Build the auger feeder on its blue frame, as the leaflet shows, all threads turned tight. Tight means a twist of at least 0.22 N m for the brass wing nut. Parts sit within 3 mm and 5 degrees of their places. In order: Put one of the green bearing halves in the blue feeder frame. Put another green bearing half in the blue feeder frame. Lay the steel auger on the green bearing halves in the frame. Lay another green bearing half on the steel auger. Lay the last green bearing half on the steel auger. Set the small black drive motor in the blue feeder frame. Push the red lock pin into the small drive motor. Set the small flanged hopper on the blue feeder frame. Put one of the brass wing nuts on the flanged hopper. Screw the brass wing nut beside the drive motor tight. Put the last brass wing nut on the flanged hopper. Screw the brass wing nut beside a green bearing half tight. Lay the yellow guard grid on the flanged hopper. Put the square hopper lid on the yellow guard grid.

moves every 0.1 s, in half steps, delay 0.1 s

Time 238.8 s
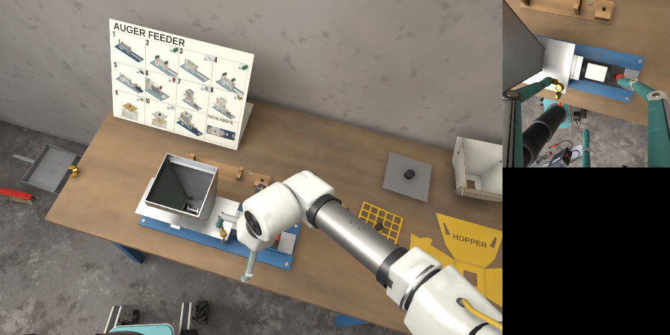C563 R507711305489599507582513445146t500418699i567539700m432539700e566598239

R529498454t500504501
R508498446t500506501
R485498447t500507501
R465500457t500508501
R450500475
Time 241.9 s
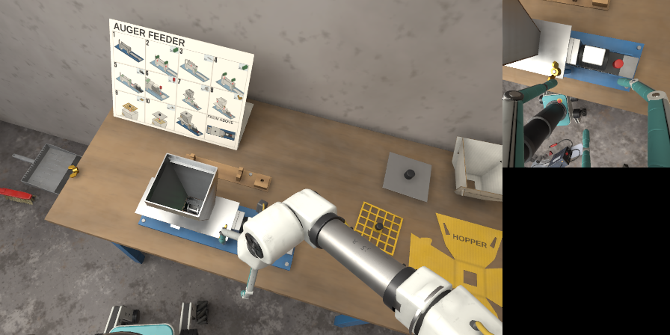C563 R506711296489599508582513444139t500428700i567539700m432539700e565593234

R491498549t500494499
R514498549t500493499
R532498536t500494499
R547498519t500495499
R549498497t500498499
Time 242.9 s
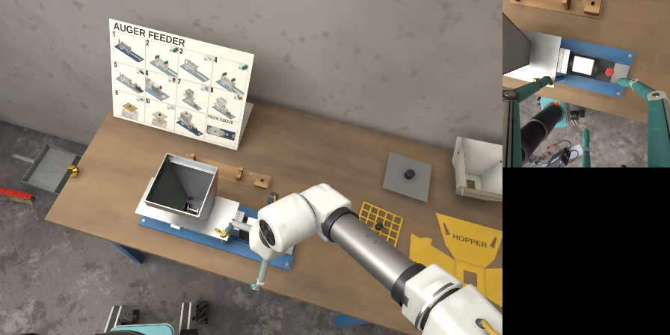C563 R512711300489599508582513444147t500417699i567539700m432539700e565593234

R452498475t500506501
R445498498
R452498518
R466498529t500497499
R481496529t500495499
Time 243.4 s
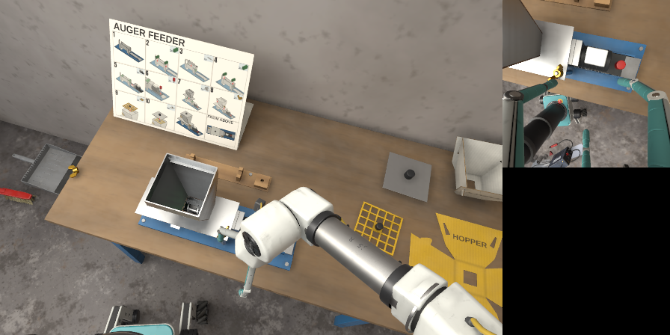C563 R505711297489599508582513444139t500428700i567539700m432539700e566595235

R490490525t500493499
R495480517t500492499
R496468513t500491499
R497458508t500492499
R499454504
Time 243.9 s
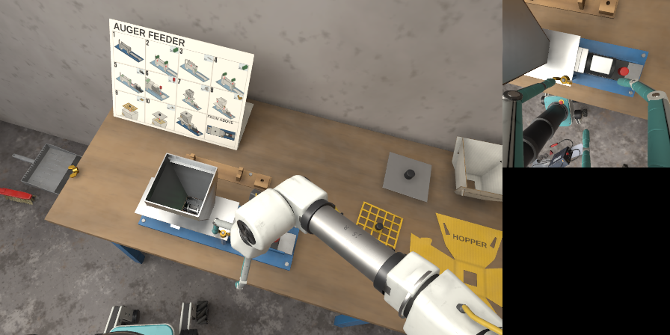C563 R503709301489599507582513445144t500421700i567539700m432539700e566598238

R498460500t500500499
R498474498t500503501
Rt500503501
Rt500502501
Rt500501500
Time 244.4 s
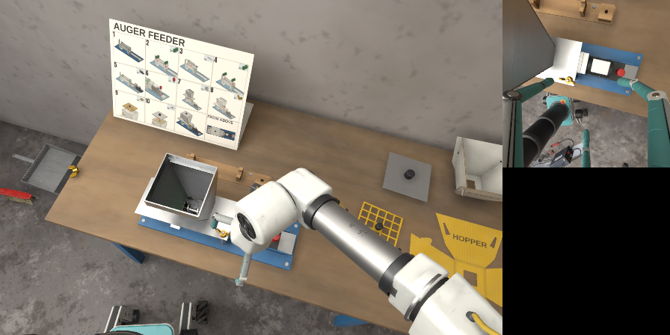C563 R503703301489599508582513445144t500421700i567539700m432539700e566595236

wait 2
Rt500520501i482490501m518490501
Rt500529502i475486502m525486502
Rt500529501i475486501m525486501
Rt500527499i477486499m524486499
Rt500524498i479487498m522487498
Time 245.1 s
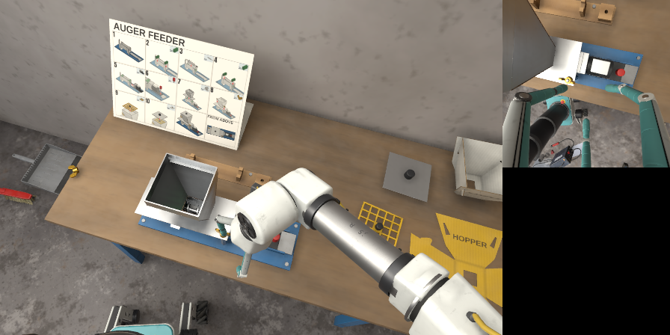C563 R503703301489599508582513444082t500454701i541524701m459524701e566595236

Rt500521498i481489498m519489498
Rt500513499i488493499m512493499
hold
hold
hold
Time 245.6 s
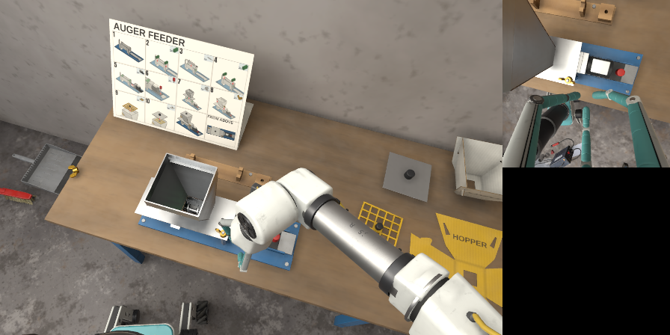C563 R503703301489599508582513444027t500480699i518510699m483510699e566595236

hold
R486498508499484504500
R474498518500466510500
R462498530501446516500
R455498537503434519500
R455498537503436519500
R460498531503446517500
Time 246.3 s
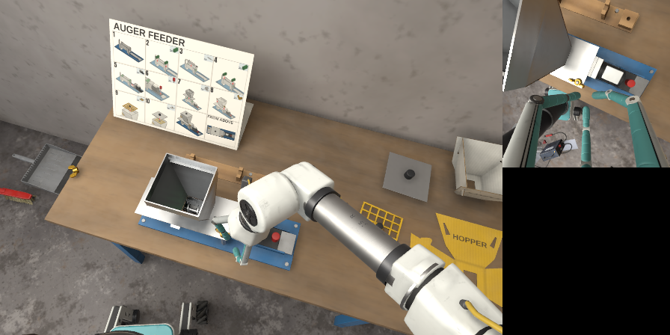C563 R498703305481598504592519465027t500480699i518510699m483510699e566598240

R472500521504464513500
R484504509
R494510501
R496514497
R498520498
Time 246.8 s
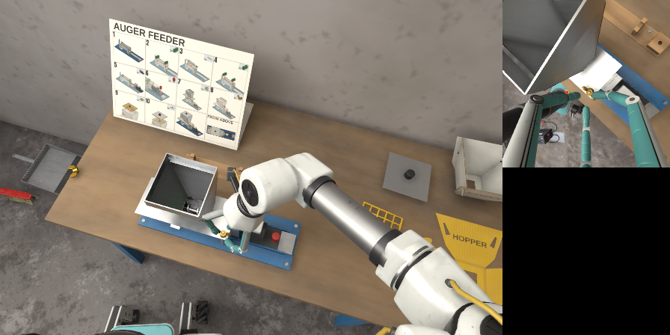C563 R493704309473596500596527489027t500480699i518510699m483510699e565603245

R498524500
R496524497498506500500
R496522497496514499500
R492514497488540500500
R492508497482566499500
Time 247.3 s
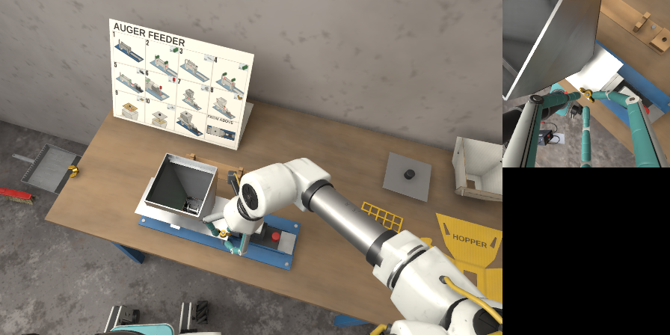C563 R493708309472596500595527486027t500480699i518510699m483510699e565604246

R491500496476584500500
R490498498474594499500
R490496500473596501500
R489496502471598501500t500499501i497501500
R491496503471600501500i494501500
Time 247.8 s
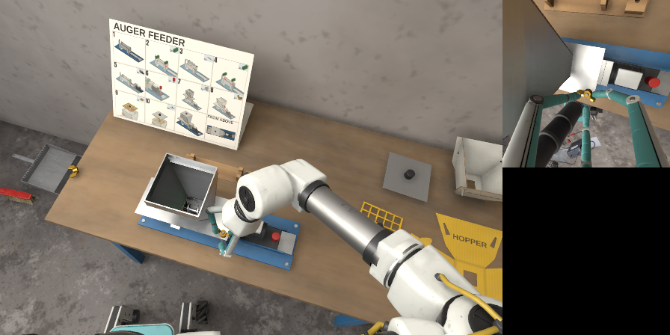C563 R491709309472596500575521437028t500481699i519510700m483510699e565605247

R491496504471598501500t500498501i492501499
R493498503474590499500t500497501i491501499
R493498503478580500500t500496501i490500498
R495498503480568498500
R497500504484560499500
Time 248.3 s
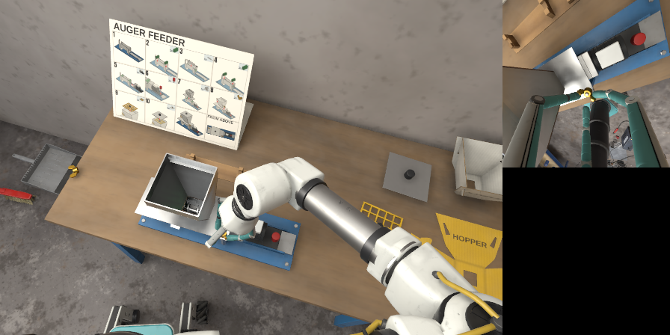C563 R490709310472596500523507403028t500481700i520510701m483510699e565606248

R499500504486550499500
R500500502488542500500t500498500i492501497
R502502500490534500500t500497500i487502495
R504502501492526501500t500495500i482504494
Rt500493501i475505493
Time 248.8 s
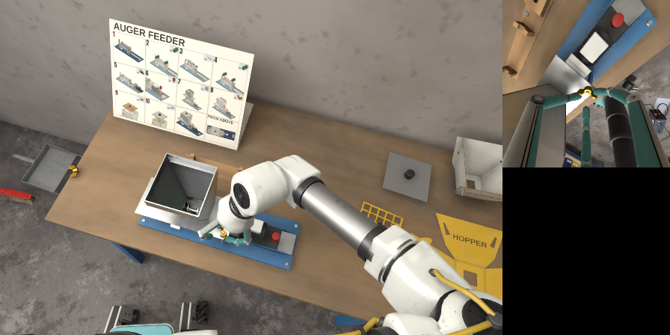C563 R488708311472596501490498400030t500483699i525509700m483510699e565606249

R505500497496510499500t500490502i469504492
R505500497t500488503
hold
hold
hold
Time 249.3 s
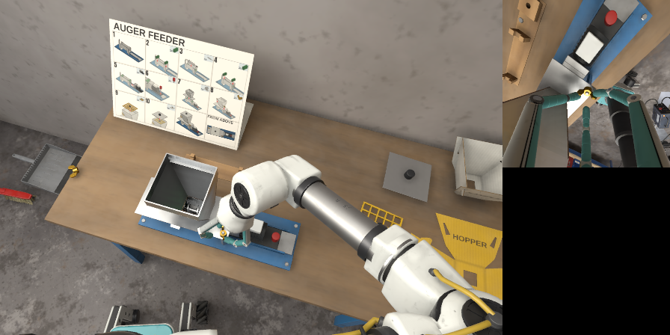C563 R489709311472596501484496401030t500481699i522509699m483510699e565606249

R505502497504478499500
R505500495512456500500
R505494493516442499500
R503484492514444501500
R499468494510460500500t500505499i502498501
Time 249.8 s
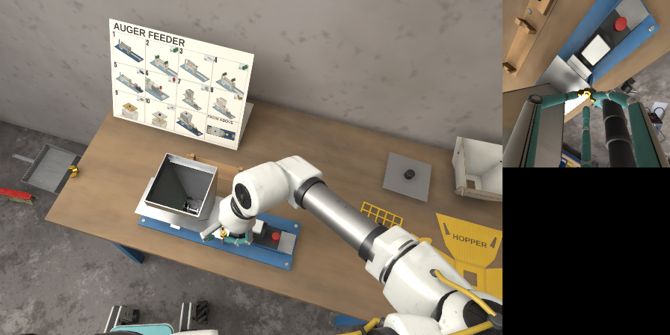C563 R490709310472596501502501400030t500476700i516512699m483510699e565606248

R495456495t500515497i508494503
R492450497t500521495i515491504
R496452497t500507499i507497502
R496466497t500495501i498502499
Rt500490502i494504498
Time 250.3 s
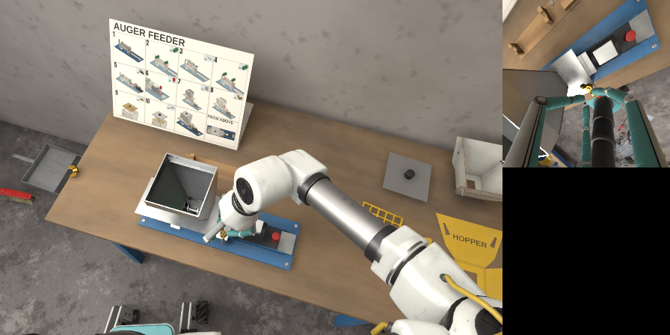C563 R490702310472596500519506402023t500491697i524505701m483510699e565603247

hold
R498496500t500497501i498502499
Ri499501500
hold
Rt500489500i492495500m508496500
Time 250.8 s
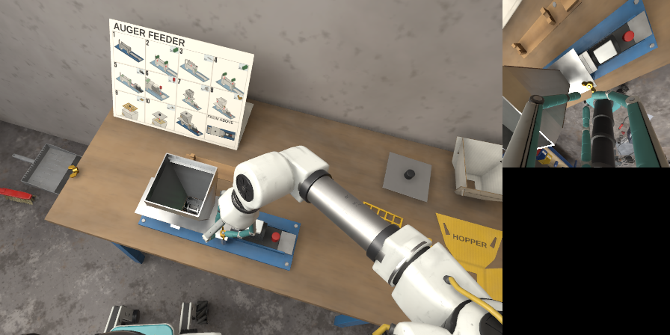C563 R490700310472596500519506402027t500480699i517510699m483510699e565603246

hold
hold
Ri498499500
Rt500499500
hold
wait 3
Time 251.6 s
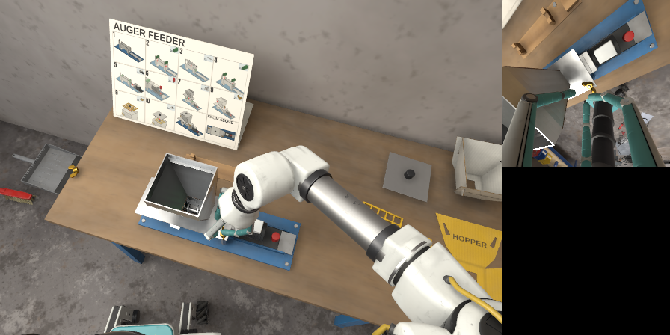C563 R490700310472596500519506402023t500469699i510505699m491506699e565603246

hold
R494474499
R492446501502498500500
R485406503502494498500
R476378508502490498500
R454368518505480497500
R427378534507468495500e490534577
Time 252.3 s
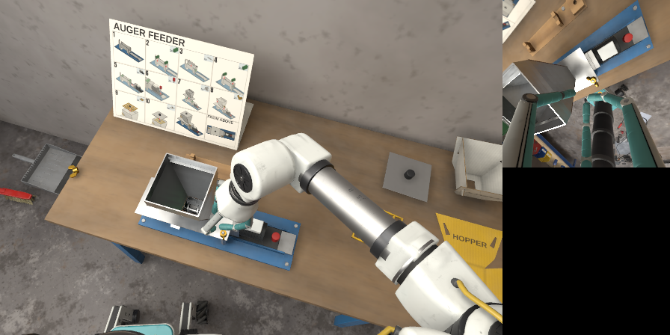C563 R488688311472596500522507403023t500469699i510505699m491506699e565601245

R393412550512454492500e472558635
R367448563514442490500
R349476570516434489500
R343490573517430487500
R343508571516430489500
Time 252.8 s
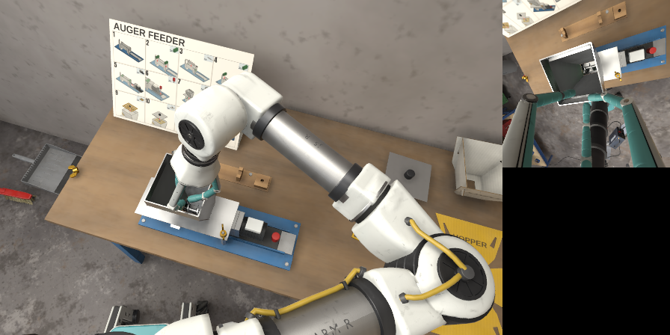C563 R469673320477597499550511414023t500469699i510505699m491506699e558612272

R345524570514432488500
R352548567512434490500
R358568564512436490500
R363582563512438490500e373538597
R365588561510438492500
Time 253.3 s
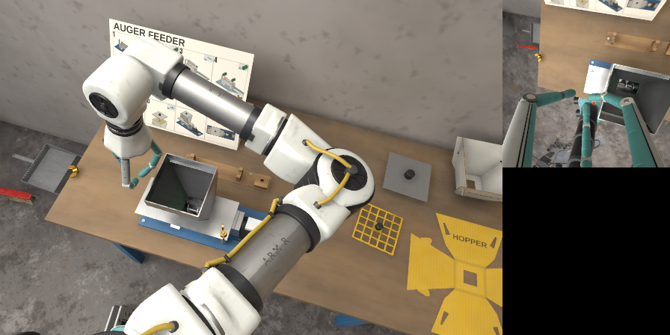C563 R440679335485599499584512447023t500469699i510505699m491506699e533623305

R365590561510440492500
R365592561510440492500
R365592561508440491500
R367592560508438491500
R367592561506438491500
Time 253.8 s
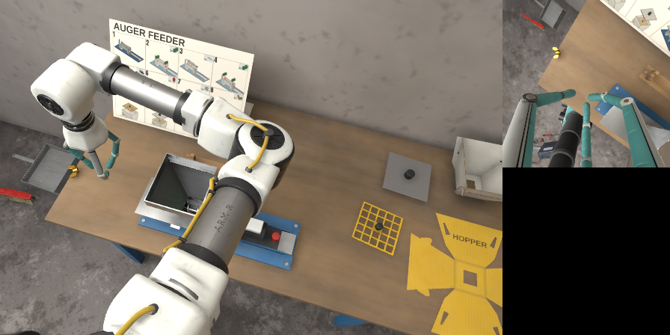C563 R415697348492600499599508486023t500469699i510505699m491506699e505630321

R367592560505438493500
R372588558505442493500
R381580554505446493500
R403566544503454494500
R427550534503466496500
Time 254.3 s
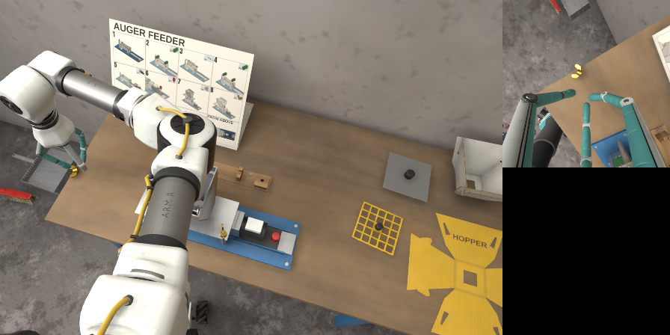C563 R390715360498600499596502527023t500469699i510505699m491506699e473634327

R456530521502478498500
hold
hold
hold
hold
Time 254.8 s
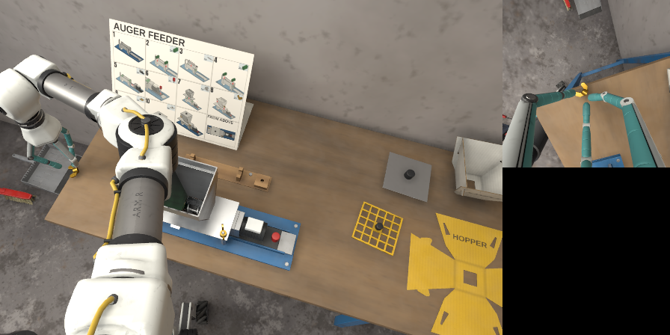C563 R381722364500600500591500542023t500469699i510505699m491506699e460635326

hold
R493512495500498500500
R489526494500496500500
R487540492500494500500
R489544494
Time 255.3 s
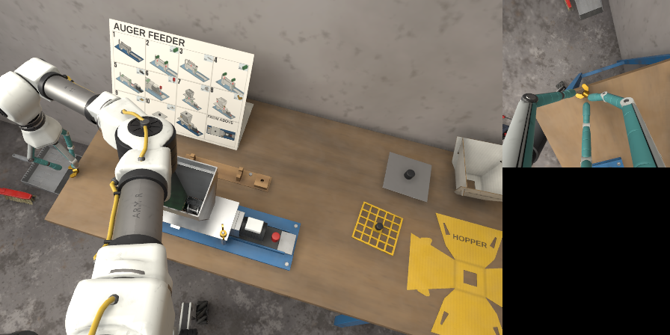C563 R380724364500600500590500543023t500469699i510505699m491506699e459635326

R493538495
R498530498
R502516498
R504506501
R508502501m500499500
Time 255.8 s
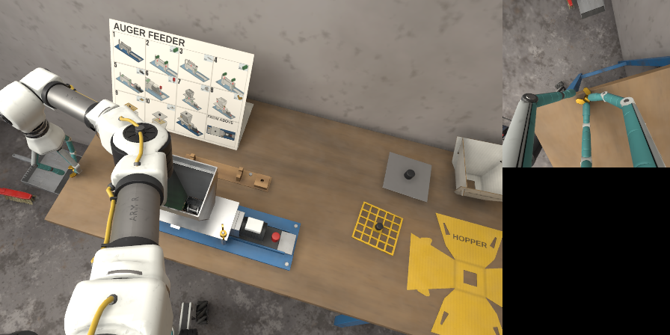C563 R379730364500600500589500545023t500469699i510505699m490506699e457638324

R509502504i498501500m500499501
R511502504i497502500m501498501
R511502504
R509504504m503499500
R509504504m504500498
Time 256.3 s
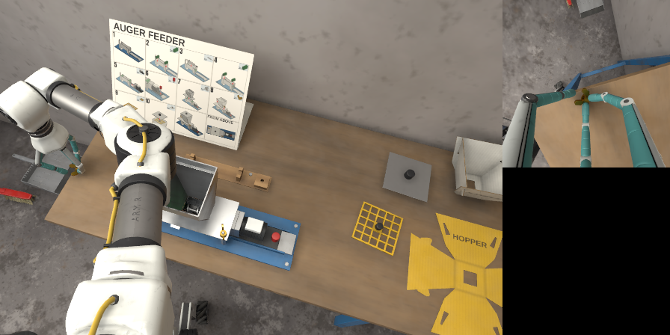C563 R381731365500600500589500545023t500469699i509506700m489505700e458639324

R509506504i499499500m504501498
R509506504
R509510504i501499500m498500501
R509510504
R508510501
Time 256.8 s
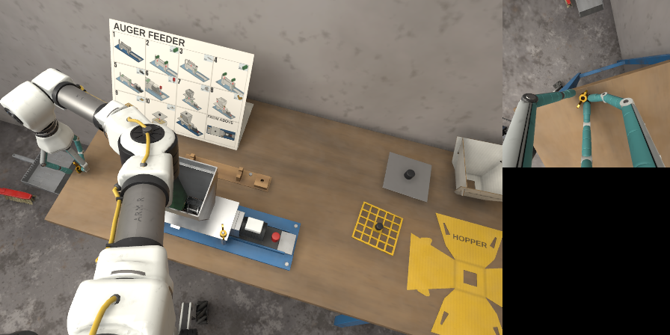C563 R383732366500600500589500545022t500469699i509506700m492505699e460639324

Rm499500500
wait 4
Ri501500500
hold
hold
R494500497500486500500t500505500i508505500m492505500
R489500494500476500500t500511500
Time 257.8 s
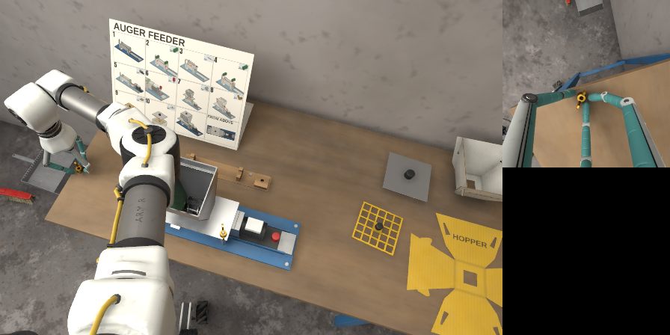C563 R384734366500600500589500545023t500469699i510506699m491505699e460640324

R483500491502476500500i507504500m492505500
R481500491t500500499i502501500m497501500
R487500492500492500500t500501499i495496498m505497498
Rt500504498i491494497m510494497
Ri491495497m509495497
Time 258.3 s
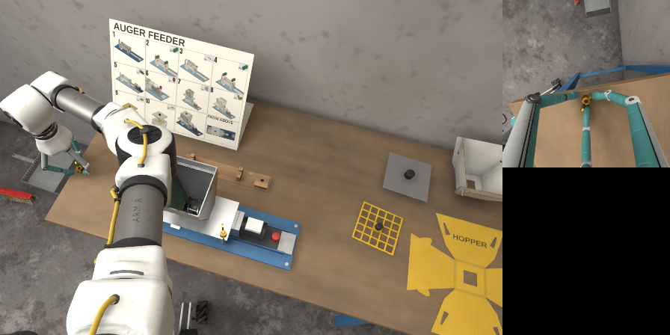C563 R382734365500600500583500555024t500478699i514508698m486508698e459640324

Rt500504499
Rt500499502i509505503m491505503
Ri510506503m490506503
Rt500498502i509505503m491505503
Rt500501501i499500501m501499501
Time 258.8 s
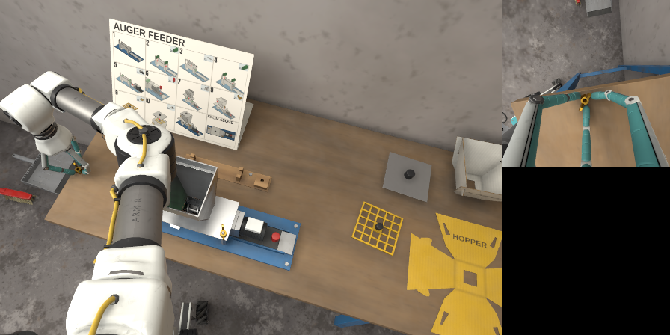C563 R382734365500600500583500555027t500480699i517510699m483510699e458640324

Rt500505500i496498500m504498500
Rt500506500i495497500m505497500
Rt500506500i495497500m505497500
R498500498t500506500i496497500m505497500
Rt500502500i495497500m505497500
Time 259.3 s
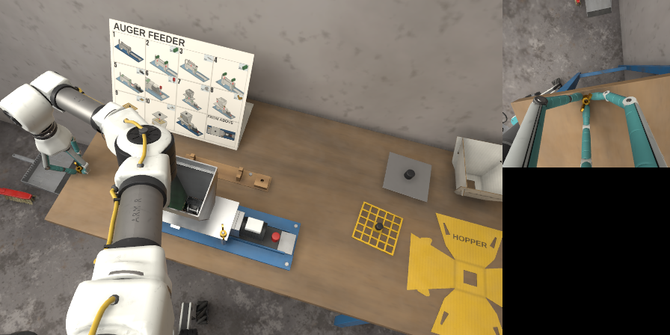C563 R382733365500600500583500555018t500485700i513508700m487508700e458640324

Rt500503499i498498499m502498499
Rt500508497i493496497m507495497
Rt500512496i488493495m512493495
Rt500511496
Ri490493496
hold
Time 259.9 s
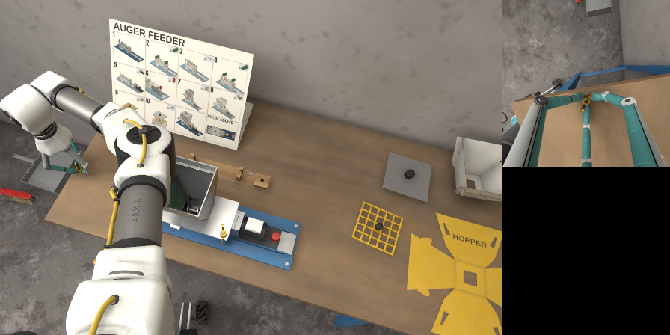C563 R382734365500600500583500555015t500487700i511507700m488508700e458640324

hold
R502476498502498500500
R511452494502492500500
R544428483502474500500
R581416470500454500500
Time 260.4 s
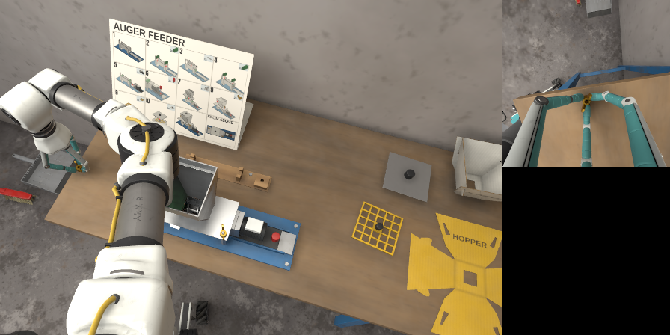C563 R383730365500600500582500557014t500487699i511507700m488508700e460639324

R615414460500436498500
R635414451498424498500
R641414448498418500500
R646414447498416500500i489494496m510491496
R646414447498416500500
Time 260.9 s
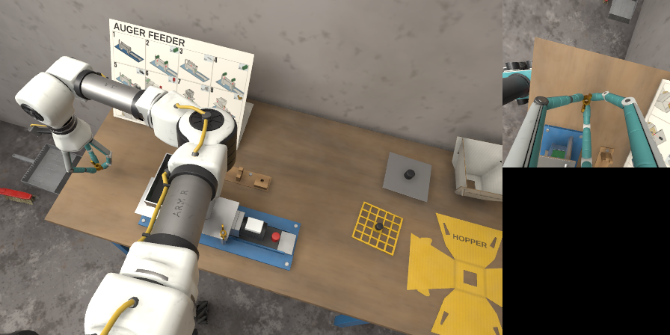C563 R406714357499600501549499587014t500487699i511507700m488508700e486630327

R646412447498416498500
R644414445498416498500
R639422448498418498500
R616464456498430498500
R588512465498446498500
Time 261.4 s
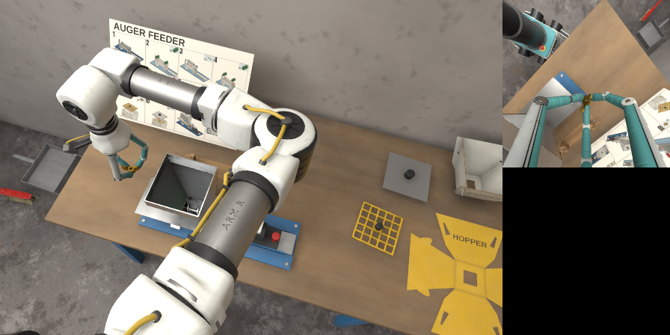C563 R434698347499600501495499600015t500487699i511508700m487508700e516619318

R551548479498468498500
R524560488
R507546495t500509497i490493496m512492495
R500526498500498500500
hold
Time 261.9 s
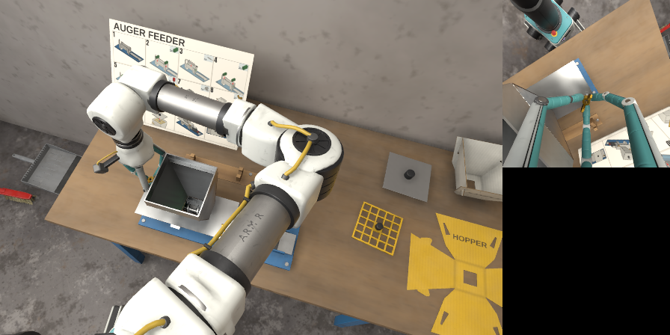C563 R444706344500600500476500597014t500487699i511507700m488508700e525620312

hold
hold
hold
R498504498
R498508498498500498500
R498512498
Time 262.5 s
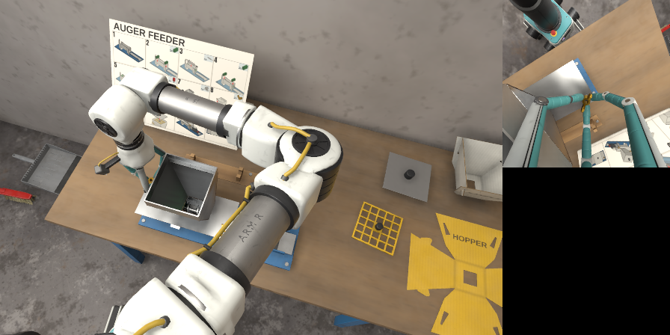C563 R443707344499600500476500597014t500487699i511507700m488508700e525621312

R498512498
R498510498
hold
R498500498
hold
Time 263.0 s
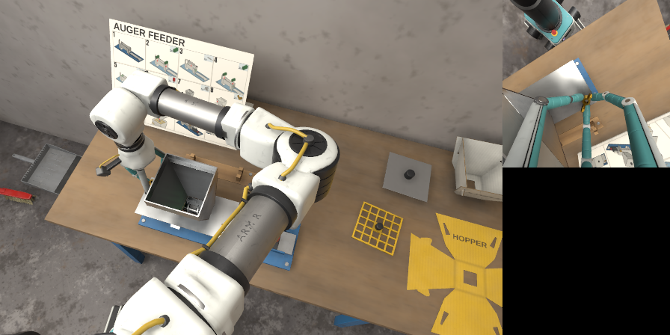C563 R444709344500600499476501597014t500487699i511507700m488508700e525622312

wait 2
R498502498
R498504498
R498508498
R498506498
Rt500508498m511490495
hold
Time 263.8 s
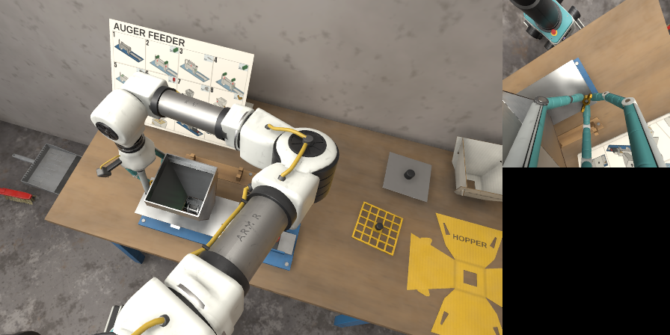C563 R444710344500600499476501597014t500487699i511507700m488508700e524622312

hold
Rt500504499i495497498m506495498
Rt500500499i500501500m500501500
Rt500499500i501501500m499501500
Rt500498500i501500500m498500500
Rt500498500i502500500m498500500
Rt500497500i502501500m497500500
Rt500492500i508504500m492503500
Rt500492500m490504500
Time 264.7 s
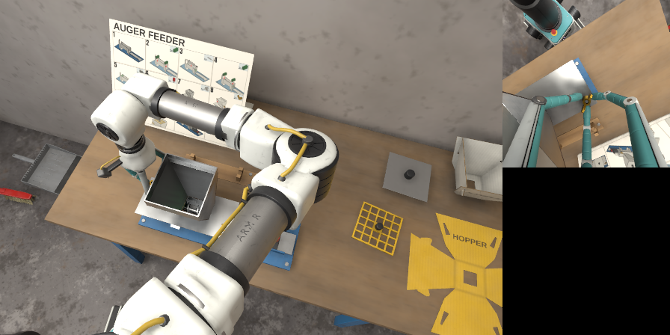C563 R444711344500600499476501597023t500483700i514509700m485510700e524622312

Rt500494500m494503500
Ri502500500m499500500
Rm502499500
hold
R498486498
R498468498
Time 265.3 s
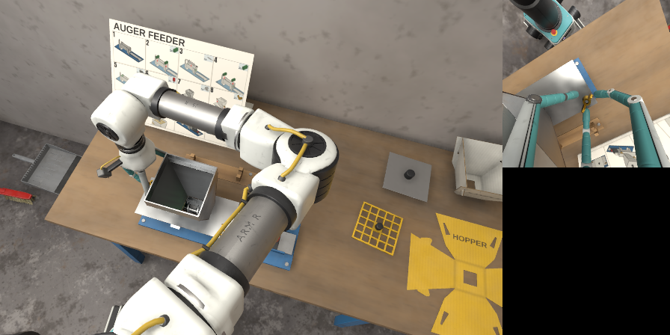C563 R444711344500600499476501597037t500476700i521512700m479513700e525622312

R495454505498496500500
R489452518492490497500
R482462533485482495500
R475478546479476492500
R476488542479478494500
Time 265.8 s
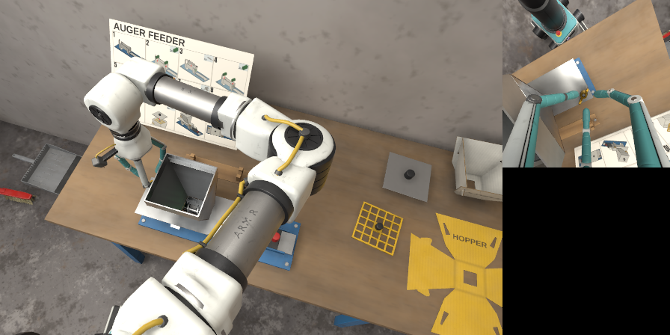C563 R442704347502600495471506595037t500476700i521512700m479513700e522620314

R483494527
hold
hold
hold
hold
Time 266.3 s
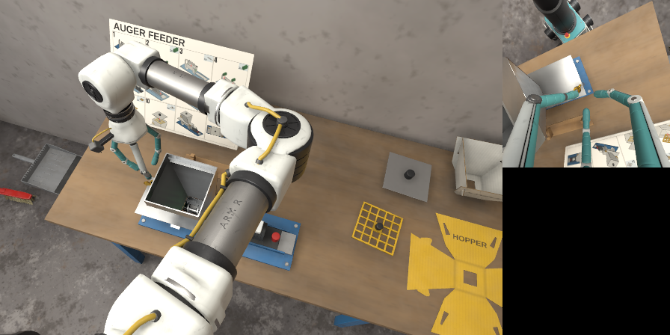C563 R440703351505599487463514592037t500476700i521512700m479513700e515619319

R495500503500498498500t500498500i502501500m498501500
R492500509t500492500i507504500m493504500
R489500516t500487500i511507500m489506500
R488502522t500484500i514508500m486508500
R488502522t500484500i515509500m485508500
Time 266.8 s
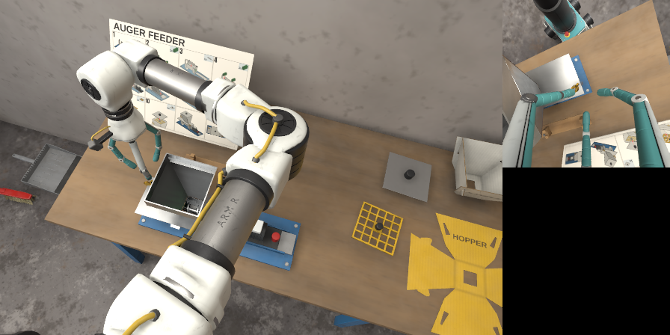C563 R439703353506599487462514592058t500464700i530517700m470517700e513619320

R488504522t500484500i515509500m485509500
R489504518t500484500i515509500m485509500
R491506517t500483500i515508500m485509500
R492506513t500483499i515508499m485508499
R492508509t500483499i515508499m485508499
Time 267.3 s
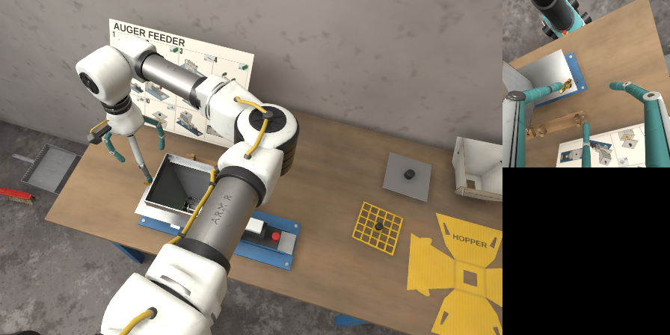C563 R438704357506599487462514592114t500436700i555531700m445532700e510620321

R493510503t500488500i511507500m489506500
R496512501i506504500m494504500
R498518500
R498522498
R489522496
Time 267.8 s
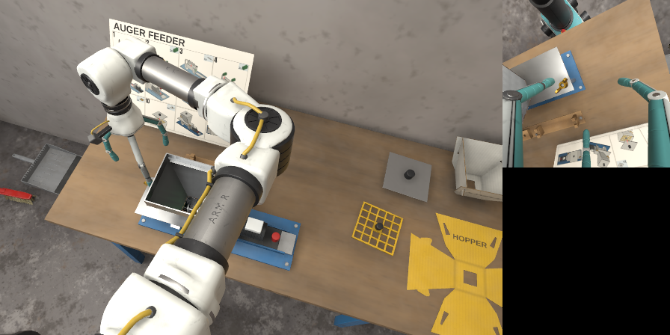C563 R437707358506599487463514592144t500422700i568539700m432539700e508621322

R478518498
R468512508
R464506520
R473502536
R488498545
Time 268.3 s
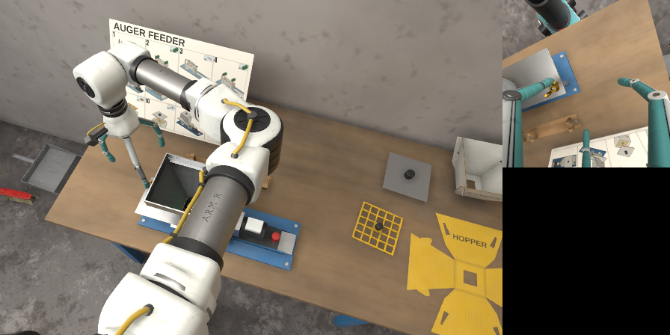C563 R433710360506599487462514592146t500419699i568539700m432539700e504623323

R508498546
R527498539t500505501
R545498522t500506501
R553498501
R549498478t500503500
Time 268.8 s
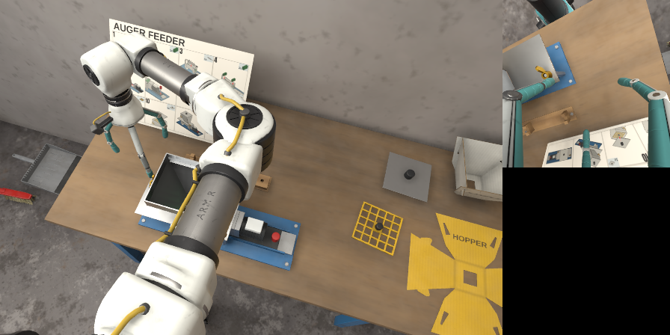C563 R436711367505599487463514592143t500423700i568539700m432539700e501623324

R536498460t500500499
R512498447t500498500
R491498446t500495500
R469498456t500493500
R452498471t500493499
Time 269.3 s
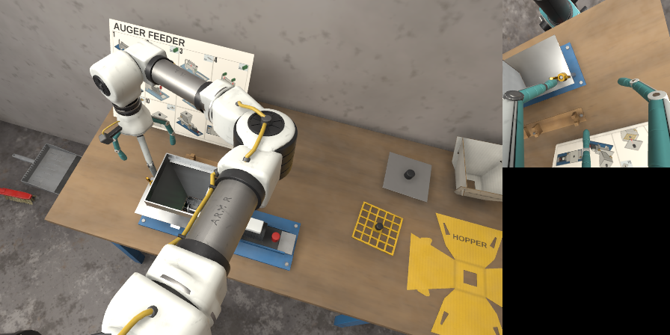C563 R440711360506599488462514592141t500426700i568539700m432539700e509623321

R445498492t500494499
R447498513t500496499
R459498533
R477498547t500502500
R501498549t500504500
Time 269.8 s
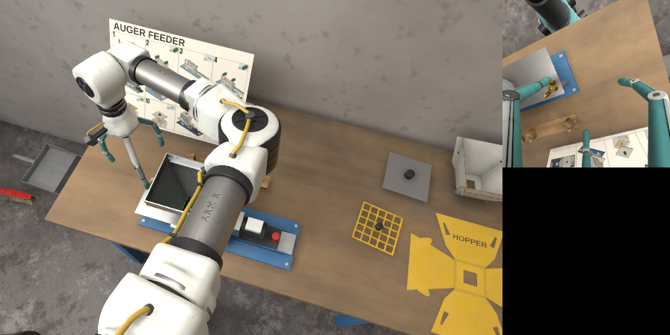C563 R432711361506599487462514591148t500416699i568539700m432539700e503623323

R525498543t500506501
R542498528t500507501
R551498509t500507502
R550498484
R541498465
